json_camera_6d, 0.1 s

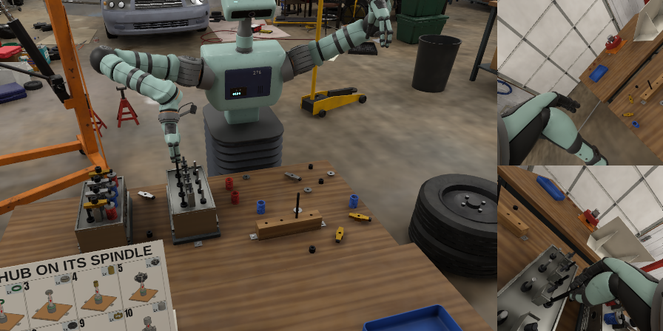R -229 -21 1202, 1 85 53, 10 53 -84, 0, tips 13 34 105, 20 46 106, 5 43 105. L 390 -386 1167, 1 85 53, -25 -51 82, 81, tips 13 10 103, 18 -89 104, 3 -90 105. Base. Camera 834, -1 -85 -53
{"right": {"position": [-0.229, -0.021, 1.202], "rotation": [0.994, -0.062, 0.085, 0.105, 0.526, -0.844], "gripper": 0.000, "thumb": [0.013, 0.034, 0.105], "index": [0.020, 0.046, 0.106], "middle": [0.005, 0.043, 0.105]}, "left": {"position": [0.390, -0.386, 1.167], "rotation": [-0.969, 0.138, -0.205, -0.247, -0.513, 0.822], "gripper": 0.081, "thumb": [0.013, 0.010, 0.103], "index": [0.018, -0.089, 0.104], "middle": [0.003, -0.090, 0.105]}, "base": [0.000, 0.000, 0.000]}

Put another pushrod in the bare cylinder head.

{"right": {"position": [-0.228, 0.005, 1.219], "rotation": [0.994, -0.062, 0.085, 0.105, 0.525, -0.845], "gripper": 0.000, "thumb": [0.013, 0.040, 0.102], "index": [0.019, 0.042, 0.104], "middle": [0.005, 0.041, 0.104]}, "left": {"position": [0.390, -0.385, 1.166], "rotation": [-0.969, 0.138, -0.205, -0.247, -0.514, 0.822], "gripper": 0.081, "thumb": [0.013, 0.010, 0.103], "index": [0.018, -0.089, 0.104], "middle": [0.003, -0.090, 0.105]}, "base": [0.000, 0.000, 0.000]}
